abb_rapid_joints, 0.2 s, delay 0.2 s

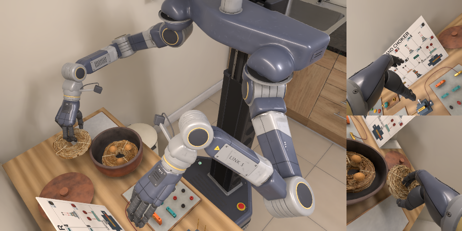R joints 61 62 -79 87 73 -62 -20, 543 -239 914, 1 0 -100, 77 64 1, 45, tips 15 16 124, 23 76 125, 7 76 125, -10 41 57, -22 41 52. L joints 55 70 -56 110 54 -99 35, 492 251 1075, 0 0 -100, -100 0 0, 96, tips 15 12 123, 21 -106 124, 4 -106 125, -13 -107 122, -28 -104 102. Torso joints 592. Base. Camera 635 554 1713, -40 -58 -71, -81 58 -1
T_ROB_R: MoveAbsJ [60.6,62.2,-79.3,87.2,73.1,-62.5,-20.3], vmax, fine, tool0;
T_ROB_R: g_MoveTo 44.8;
T_ROB_R: Set_thumb [14.9,16.0,124.3];
T_ROB_R: Set_index [23.4,76.0,125.5];
T_ROB_R: Set_middle [7.0,75.7,125.4];
T_ROB_R: Set_ring [-10.0,41.2,57.1];
T_ROB_R: Set_little [-21.8,40.9,52.3];
T_ROB_L: MoveAbsJ [55.4,69.8,-56.4,110.4,54.0,-98.6,34.9], vmax, fine, tool0;
T_ROB_L: g_MoveTo 96.0;
T_ROB_L: Set_thumb [15.1,12.0,123.1];
T_ROB_L: Set_index [21.1,-105.7,124.2];
T_ROB_L: Set_middle [4.0,-106.2,125.3];
T_ROB_L: Set_ring [-12.5,-106.9,121.5];
T_ROB_L: Set_little [-28.1,-104.4,102.2];
Set_torso [592.3];
Set_base [0.0,0.0,0.0];

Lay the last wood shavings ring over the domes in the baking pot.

T_ROB_R: MoveAbsJ [65.6,59.4,-84.5,102.6,75.1,-66.7,-23.8], vmax, fine, tool0;
T_ROB_R: g_MoveTo 30.1;
T_ROB_R: Set_thumb [15.4,27.6,122.5];
T_ROB_R: Set_index [23.6,70.7,125.2];
T_ROB_R: Set_middle [6.5,69.6,124.1];
T_ROB_R: Set_ring [-10.1,41.3,56.4];
T_ROB_R: Set_little [-21.5,41.0,52.0];
T_ROB_L: MoveAbsJ [55.3,69.8,-56.3,110.4,54.0,-98.6,34.9], vmax, fine, tool0;
